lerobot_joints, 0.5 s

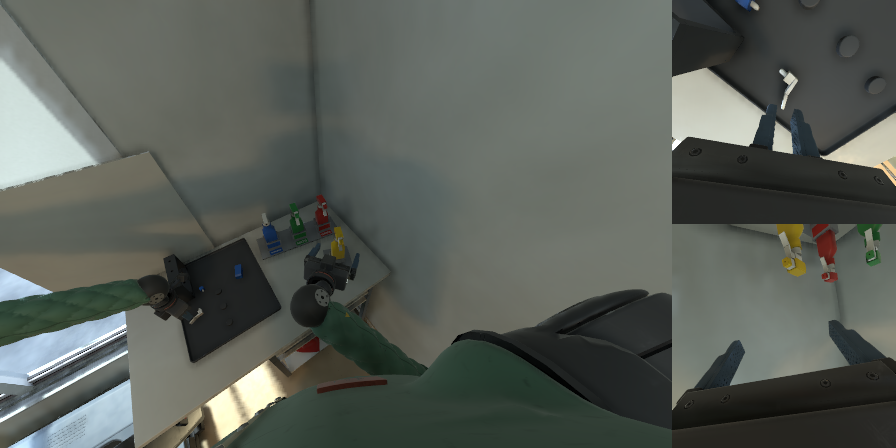R joints -7 13 -43 140 -63 -96 54, 491 -130 348, 77 -52 -36, 56 83 0, 110. L joints 77 63 -123 109 64 -50 -165, 569 419 68, 0 0 -100, -67 -74 0, 20. Torso joints 945. Base. Camera 134 -17 902, 63 -19 -75, -29 -96 0
{"right_j1.pos": -6.6, "right_j2.pos": 13.1, "right_j3.pos": -43.3, "right_j4.pos": 139.7, "right_j5.pos": -62.6, "right_j6.pos": -95.8, "right_j7.pos": 54.3, "right_grip.pos": 100, "left_j1.pos": 76.5, "left_j2.pos": 63.1, "left_j3.pos": -123.5, "left_j4.pos": 108.8, "left_j5.pos": 64.1, "left_j6.pos": -50.4, "left_j7.pos": -164.6, "left_grip.pos": 18, "t1.pos": 944.9, "forward.pos": 0.0, "left.pos": 0.0, "turn_left.pos": 0.0}

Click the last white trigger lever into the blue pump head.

{"right_j1.pos": -6.5, "right_j2.pos": 13.1, "right_j3.pos": -43.2, "right_j4.pos": 139.7, "right_j5.pos": -62.5, "right_j6.pos": -95.8, "right_j7.pos": 54.3, "right_grip.pos": 100, "left_j1.pos": 76.4, "left_j2.pos": 58.7, "left_j3.pos": -124.2, "left_j4.pos": 105.5, "left_j5.pos": 68.1, "left_j6.pos": -56.4, "left_j7.pos": -164.9, "left_grip.pos": 18, "t1.pos": 944.8, "forward.pos": 0.0, "left.pos": 0.0, "turn_left.pos": 0.0}
